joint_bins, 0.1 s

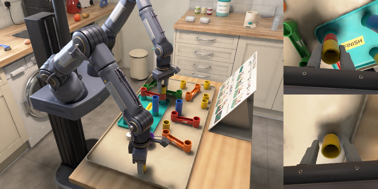R joints 3 51 -24 84 -1 42 -32, 523 -345 33, -1 0 -100, 26 -97 -1, 49. L joints -21 42 -9 103 -21 42 1, 456 110 102, 0 0 -100, -49 -87 0, 32. Torso joints 564. Base. Camera 772 -901 761, -33 77 -55, 92 39 -2

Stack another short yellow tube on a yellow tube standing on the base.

128 128 128 128 128 128 128 20 128 129 128 128 128 127 128 0 128 128 128 128
